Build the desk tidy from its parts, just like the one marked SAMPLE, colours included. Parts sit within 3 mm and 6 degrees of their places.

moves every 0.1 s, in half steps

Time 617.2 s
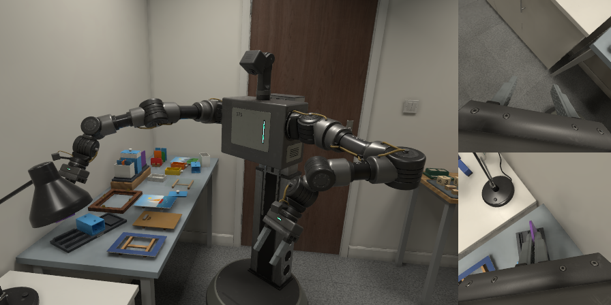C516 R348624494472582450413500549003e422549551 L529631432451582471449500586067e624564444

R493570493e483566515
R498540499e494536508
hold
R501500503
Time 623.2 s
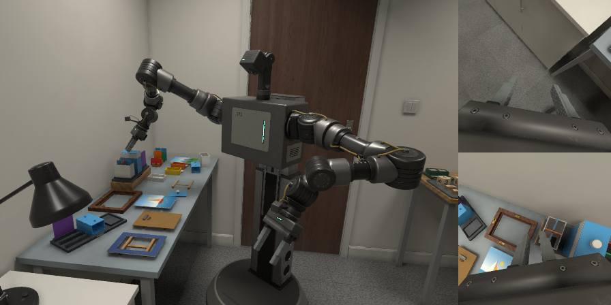C516 R369606620449582474455500589020e409507593 L529631432451582471449500586067e624564444

R518496615500516500500e488480609
R518502615500516500500e496476619
R521506617500516500500e496490611
R521514614500514500500e492510599
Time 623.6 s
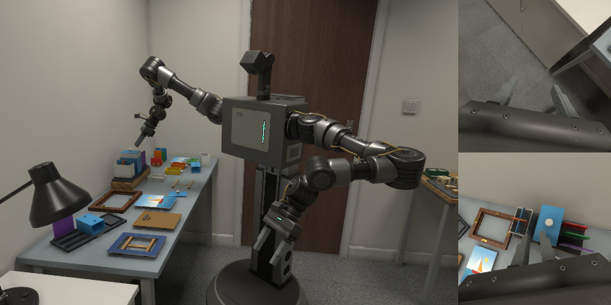C516 R374607645446582480465500594020e407504617 L529631432451582471449500586067e624564444

R519522613500514500500e492522596
R517524612502516501500e495528591
R518526610502516501500e498530587
R520526611500514500500e503532587
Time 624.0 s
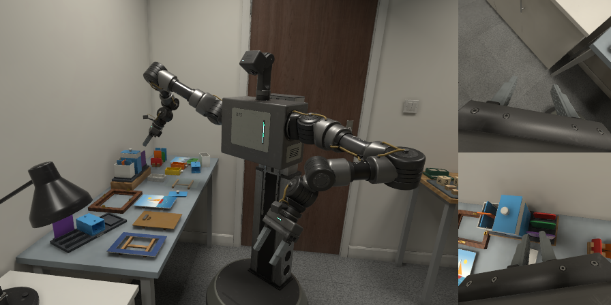C516 R378613669444582486476500597020e406510638 L529631432451582471449500586067e624564444

R520526611500514500500e517522595
R518528610500516500500e522520588
R520528611500516500500
R518526610502516501500
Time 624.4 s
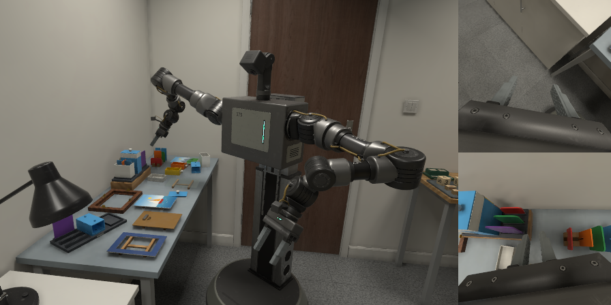C516 R382619693443582492487501599020e410516658 L529631432451582471449500586067e624564444

R518526610502516501500
R520526611502516501500
R520526611500514500500
R520526611500514500500
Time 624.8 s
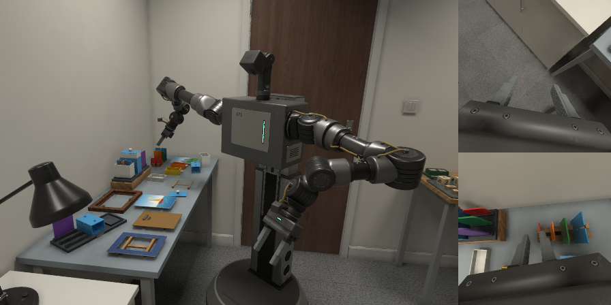C516 R387625718443582498498501600020e413529672 L529631432451582471449500586067e624564444

R516528606502516501500
R509534589502514501500
R500538563502510501500
R498524535
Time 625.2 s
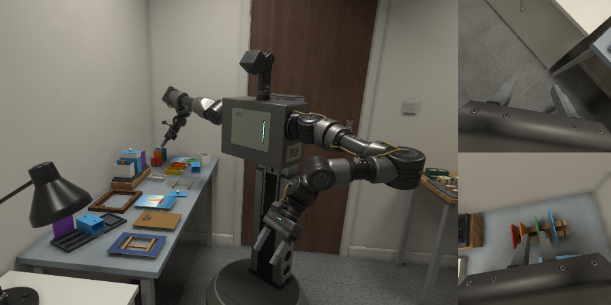C516 R388632735443582503506501600020e418542682 L529631432451582471449500586067e624564444

hold
hold
hold
hold
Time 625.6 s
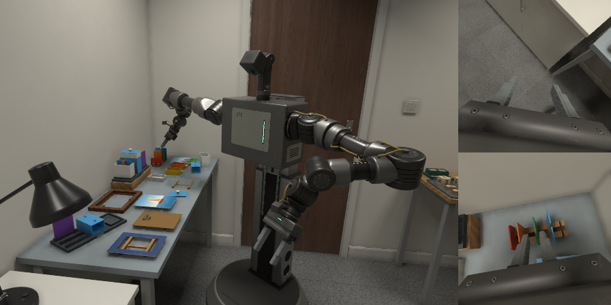C516 R388632735443582504506500600020e419543683 L529631432451582471449500586067e624564444

hold
R487526501
R474552502
R472560502
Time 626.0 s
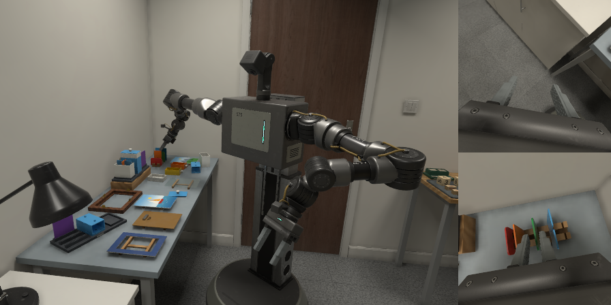C516 R385639735443582503506500600020e419546684 L529631432451582471449500586067e624564444

R474552502
R483538500
R488524499
hold
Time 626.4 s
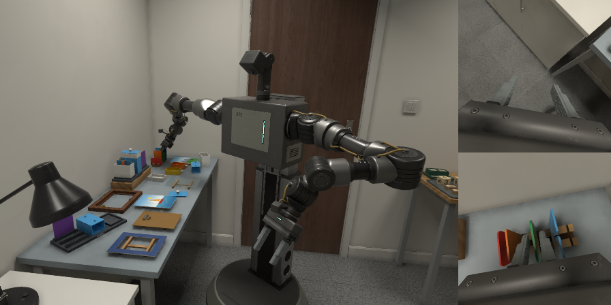C516 R381647736443582503506500600020e421551686 L529631432451582471449500586067e624564444

hold
R500500500
R500500500500500500480
R500500500
hold
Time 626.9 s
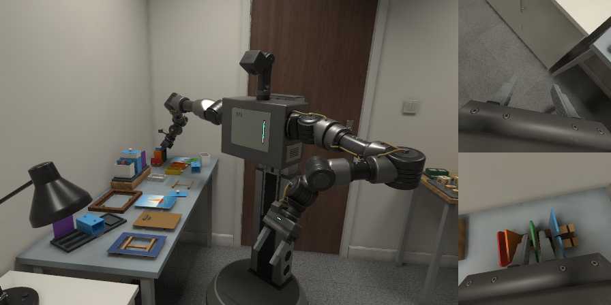C516 R381647736443582504506500600012e421552686 L529631432451582471449500586067e624564444

hold
R500496500
R500474500
R500454500
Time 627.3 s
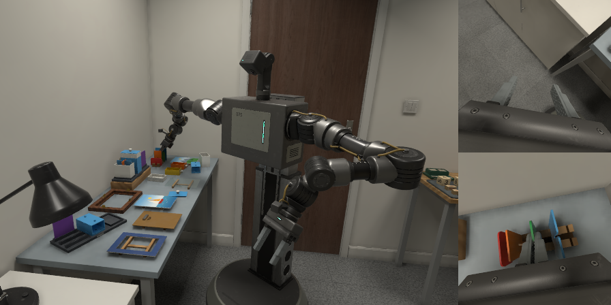C516 R381645736443582504506500600003e420550685 L529631432451582471449500586067e624564444

R500464500
R501486498
hold
hold
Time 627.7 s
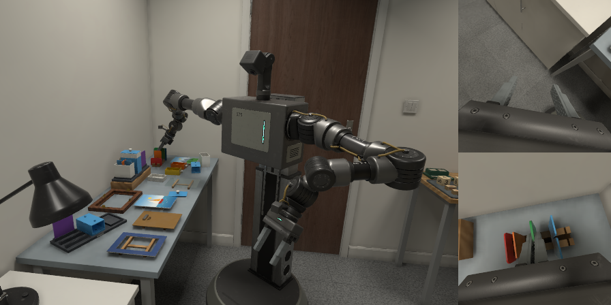C516 R381640735443582504506500600003e419547684 L529631432451582471449500586067e624564444

hold
hold
hold
R503498499
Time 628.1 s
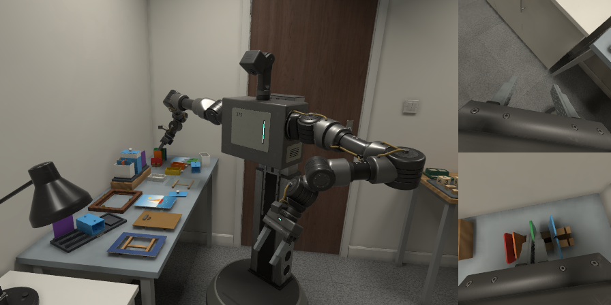C516 R381640735443582504506500600003e419547684 L529631432451582471449500586067e624564444

hold
R500500500
hold
hold
R500452500
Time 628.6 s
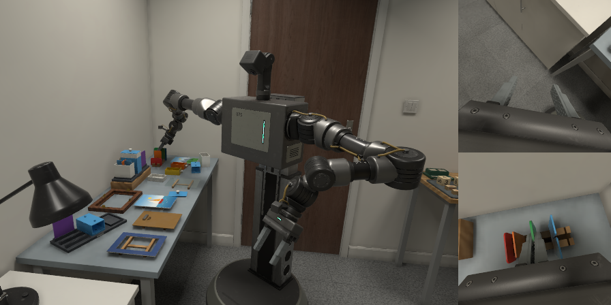C516 R381640735443582504506500600003e419547684 L529631432451582471449500586067e624564444

R500406500
R500384500
R501386498
R498386499500498500500e498442479
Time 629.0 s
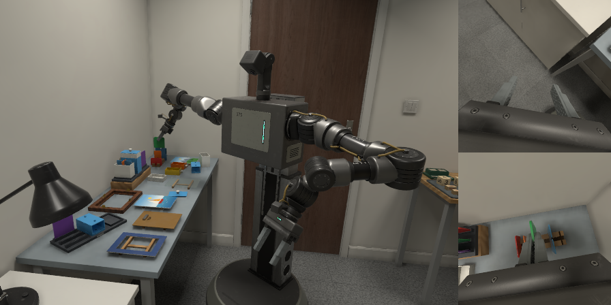C516 R381618735443582504507500600003e417536679 L529631432451582471449500586067e624564444

R498390499e509430484
R499390494e516422484
R499390487500498500500e521416480
R496400463500496500500e520408468
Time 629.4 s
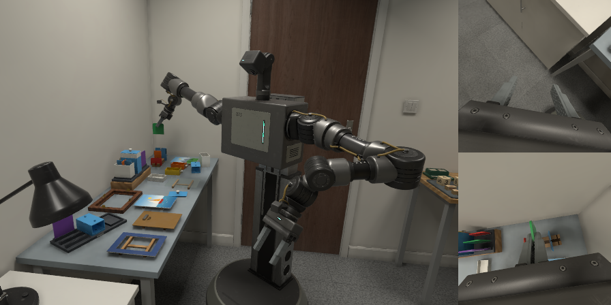C516 R381594734443582503505500600003e419520675 L529631432451582471449500586067e624564444

R495416438500492500500e519404452
R488442412500488500500e513410436
R487470396498486499500e497434427
R487488389498486499500e491450425
